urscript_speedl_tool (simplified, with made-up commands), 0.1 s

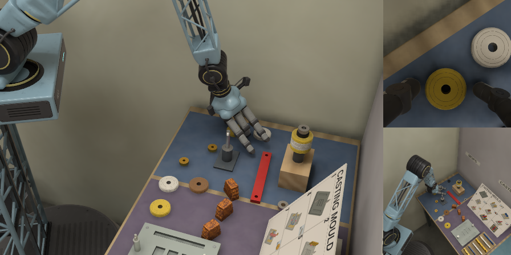R 132 965 1161, 29 94 17, 56 -2 -83, 69, tips 0 -48 176, 30 119 162, 0 45 178, -30 119 162. Camera 1842, -1 64 77, 100 1 0

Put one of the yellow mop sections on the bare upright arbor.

speedl(in_tool([-0.006, 0.000, 0.020, 0.00, 0.00, 0.00]), a=5)
rq_move(139)
set_thumb([0.000, 0.000, 0.000])
set_index([0.000, 0.000, 0.000])
set_middle([0.000, 0.000, 0.000])
set_ring([0.000, 0.000, 0.000])
